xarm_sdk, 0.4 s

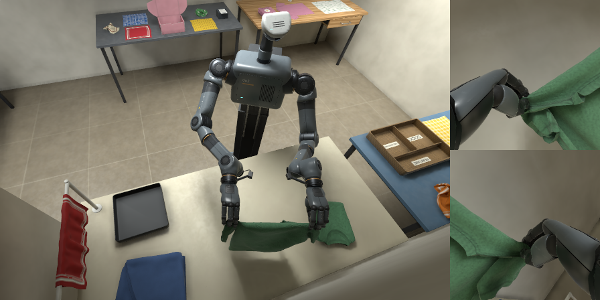R 800 -8 435, 70 12 -70, 69 13 71, 0, tips 18 47 120, 25 62 125, 6 60 125, -13 55 121. L 750 281 435, 70 11 -71, -69 -12 -71, 0, tips 16 -46 120, 25 -60 125, 6 -59 125, -13 -53 121. Base. Camera 1076 -12 1252, -58 -9 -81, -20 98 4
right.set_servo_cartesian([800.5, -8.1, 434.8, 134.8, 0.5, 100.3])
right.set_gripper_position(0)
right.move_thumb(17.6, 46.7, 119.8)
right.move_index(24.8, 61.6, 124.7)
right.move_middle(5.6, 60.2, 124.6)
right.move_ring(-13.3, 55.0, 121.3)
left.set_servo_cartesian([749.8, 281.4, 435.2, -134.8, -0.3, -80.5])
left.set_gripper_position(0)
left.move_thumb(16.1, -45.9, 120.3)
left.move_index(24.6, -59.7, 124.6)
left.move_middle(5.6, -59.0, 124.6)
left.move_ring(-13.1, -52.6, 121.4)
base.move(0.0, 0.0, 0.0)

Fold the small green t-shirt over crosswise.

right.set_servo_cartesian([835.8, -1.5, 441.2, 130.4, 0.1, 100.3])
right.move_thumb(22.3, 73.0, 103.8)
right.move_index(22.8, 38.2, 114.5)
right.move_middle(5.6, 47.8, 118.8)
right.move_ring(-13.3, 54.0, 121.3)
left.set_servo_cartesian([784.8, 287.1, 440.6, -130.5, 0.0, -80.4])
left.move_thumb(22.1, -73.9, 104.1)
left.move_index(22.6, -35.7, 113.6)
left.move_middle(5.6, -47.7, 119.2)
left.move_ring(-13.2, -52.9, 121.4)
